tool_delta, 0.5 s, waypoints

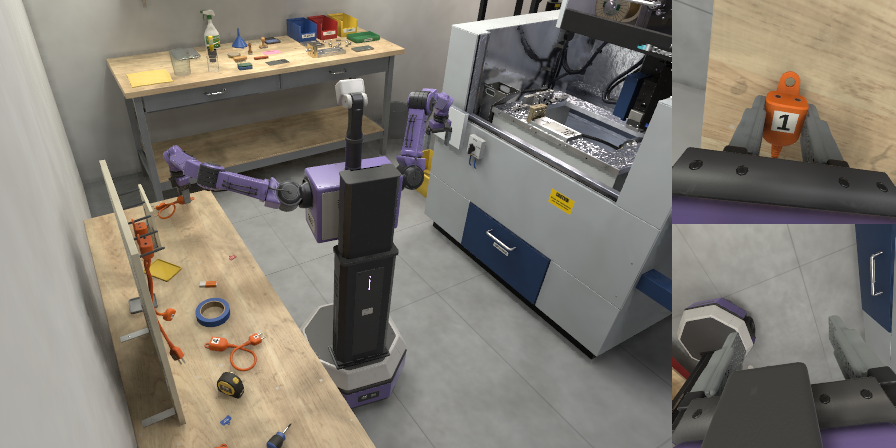R 500 1070 2134, 0 100 0, 95 0 32, 94. L -644 1201 1832, 3 100 2, 61 0 -80, 39. Base. Camera 1240, 1 59 81, 100 -2 0

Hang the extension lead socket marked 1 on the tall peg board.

R500501500 L505498428509489536490 B500500500
